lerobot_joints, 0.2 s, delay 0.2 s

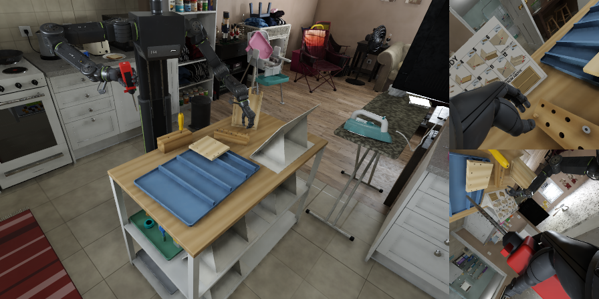R joints 85 91 -104 115 28 27 -39, 515 -301 1236, 99 17 -2, -17 99 0, 30, tips 12 -1 106, 22 45 100, 4 38 100, -12 39 99, -24 48 90. L joints 19 30 -20 81 20 -57 28, 573 297 909, -1 -5 -100, -98 -18 2, 20, tips 12 -23 105, 20 -56 105, 5 -56 105, -8 -34 55, -18 -32 50. Torso joints 893. Base. Camera 1570 -584 1646, -66 49 -57, 55 83 7
{"right_j1.pos": 85.3, "right_j2.pos": 90.9, "right_j3.pos": -104.5, "right_j4.pos": 115.0, "right_j5.pos": 28.0, "right_j6.pos": 26.8, "right_j7.pos": -39.3, "right_grip.pos": 38, "right_thumb_x.pos": 12.2, "right_thumb_y.pos": -1.3, "right_thumb_z.pos": 105.7, "right_index_x.pos": 21.9, "right_index_y.pos": 45.3, "right_index_z.pos": 100.0, "right_middle_x.pos": 3.8, "right_middle_y.pos": 37.9, "right_middle_z.pos": 99.7, "right_ring_x.pos": -12.0, "right_ring_y.pos": 39.5, "right_ring_z.pos": 98.6, "right_little_x.pos": -24.2, "right_little_y.pos": 48.2, "right_little_z.pos": 89.6, "left_j1.pos": 19.4, "left_j2.pos": 29.6, "left_j3.pos": -20.4, "left_j4.pos": 81.2, "left_j5.pos": 20.2, "left_j6.pos": -57.3, "left_j7.pos": 27.9, "left_grip.pos": 25, "left_thumb_x.pos": 12.5, "left_thumb_y.pos": -22.9, "left_thumb_z.pos": 104.6, "left_index_x.pos": 20.2, "left_index_y.pos": -55.9, "left_index_z.pos": 105.3, "left_middle_x.pos": 5.3, "left_middle_y.pos": -55.8, "left_middle_z.pos": 105.1, "left_ring_x.pos": -8.0, "left_ring_y.pos": -33.9, "left_ring_z.pos": 55.4, "left_little_x.pos": -18.0, "left_little_y.pos": -32.4, "left_little_z.pos": 49.7, "t1.pos": 892.9, "forward.pos": 0.0, "left.pos": 0.0, "turn_left.pos": 0.0}

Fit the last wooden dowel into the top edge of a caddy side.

{"right_j1.pos": 85.4, "right_j2.pos": 91.0, "right_j3.pos": -104.4, "right_j4.pos": 115.2, "right_j5.pos": 27.6, "right_j6.pos": 26.7, "right_j7.pos": -38.8, "right_grip.pos": 19, "right_thumb_x.pos": 9.7, "right_thumb_y.pos": 22.8, "right_thumb_z.pos": 107.8, "right_index_x.pos": 16.3, "right_index_y.pos": 31.6, "right_index_z.pos": 92.8, "right_middle_x.pos": 4.6, "right_middle_y.pos": 31.4, "right_middle_z.pos": 94.8, "right_ring_x.pos": -8.5, "right_ring_y.pos": 31.6, "right_ring_z.pos": 93.2, "right_little_x.pos": -20.3, "right_little_y.pos": 41.5, "right_little_z.pos": 86.5, "left_j1.pos": 21.9, "left_j2.pos": 26.5, "left_j3.pos": -21.3, "left_j4.pos": 74.4, "left_j5.pos": 13.8, "left_j6.pos": -54.4, "left_j7.pos": 30.3, "left_grip.pos": 25, "left_thumb_x.pos": 12.5, "left_thumb_y.pos": -22.2, "left_thumb_z.pos": 104.5, "left_index_x.pos": 20.2, "left_index_y.pos": -55.9, "left_index_z.pos": 105.4, "left_middle_x.pos": 5.4, "left_middle_y.pos": -55.8, "left_middle_z.pos": 105.1, "left_ring_x.pos": -8.1, "left_ring_y.pos": -33.6, "left_ring_z.pos": 55.9, "left_little_x.pos": -17.9, "left_little_y.pos": -32.4, "left_little_z.pos": 49.7, "t1.pos": 893.0, "forward.pos": 0.1, "left.pos": -0.2, "turn_left.pos": 0.0}
